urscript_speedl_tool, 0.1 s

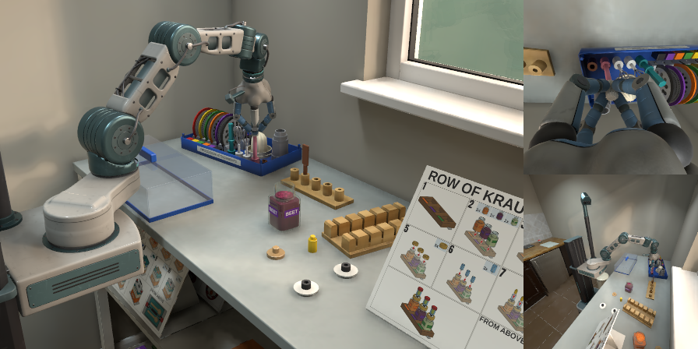R -27 566 1700, 1 97 22, -3 -22 97, 14, tips 0 -15 157, 16 0 157, 0 18 156, -16 0 156. Base. Camera 701, 0 39 92, 100 1 0

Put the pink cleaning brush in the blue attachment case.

speedl(in_tool([0.002, -0.013, 0.058, 0.00, 0.00, 0.00]), a=5)
rq_move(255)
set_thumb([0.000, 0.000, 0.000])
set_index([0.000, 0.000, 0.000])
set_middle([0.000, 0.000, 0.000])
set_ring([0.000, 0.000, 0.000])
set_base([0.000, 0.000, 0.00])
